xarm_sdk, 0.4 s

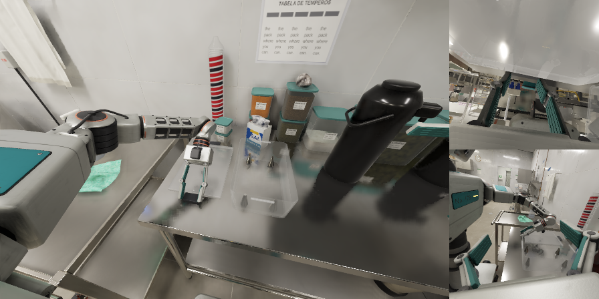R 385 -272 316, 7 100 -7, 94 -4 34, 144. L 440 200 25, -81 -1 -59, 1 -100 0, 59. Camera 150 17 486, 77 16 -62, 20 -98 0
right.set_servo_cartesian([384.7, -271.9, 316.2, 101.3, -69.4, 165.6])
right.set_gripper_position(849)
left.set_servo_cartesian([439.5, 200.1, 25.4, -179.8, 53.9, 0.8])
left.set_gripper_position(346)

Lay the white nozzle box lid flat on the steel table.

right.set_servo_cartesian([384.7, -271.8, 316.2, 101.2, -69.4, 165.7])
right.set_gripper_position(850)
left.set_servo_cartesian([439.6, 200.1, 24.4, -179.8, 54.0, 0.8])
left.set_gripper_position(583)
